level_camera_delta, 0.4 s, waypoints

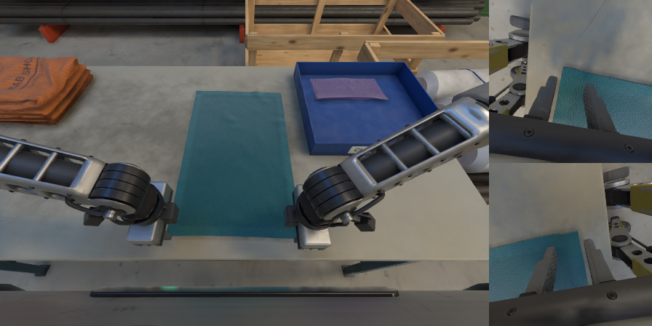R 122 476 127, 0 100 3, -2 3 -100, 36. L -175 476 134, -1 100 3, 2 -3 100, 36. Base. Head 0 57. Camera 1339, 0 84 54, 100 0 0

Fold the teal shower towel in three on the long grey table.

R499524501508500500500 L501526502507500499500 B500500500 E500500
